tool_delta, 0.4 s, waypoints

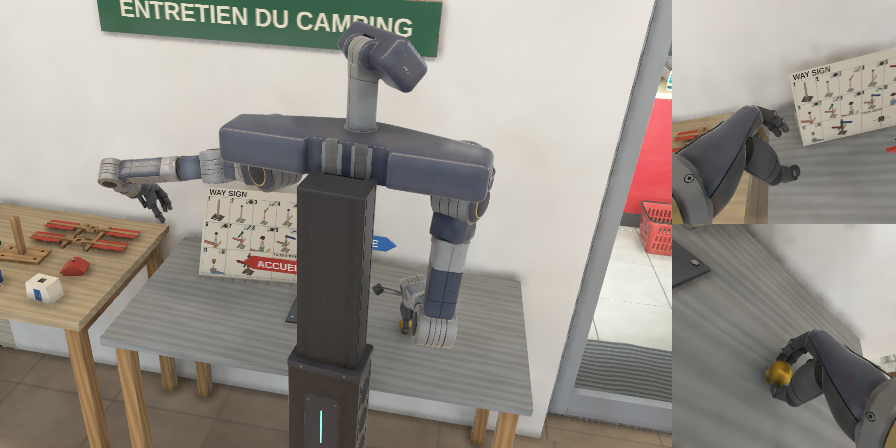R 250 1167 1519, 0 100 0, 20 0 98, 30, tips 15 21 124, 24 66 125, 6 64 126, -10 40 60, -21 40 55. L -494 899 1685, 42 91 2, 4 0 -100, 56, tips 15 -12 125, 24 -82 125, 6 -83 125, -10 -40 66, -21 -40 59. Base. Camera 1938, 1 48 88, 100 -3 0

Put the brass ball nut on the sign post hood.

R499504444500500497485t501509498i499496500m500495498r500501497l500501498 L500500500500500500501t500500500i500499500m500500500r500500500l500500500 B500500500
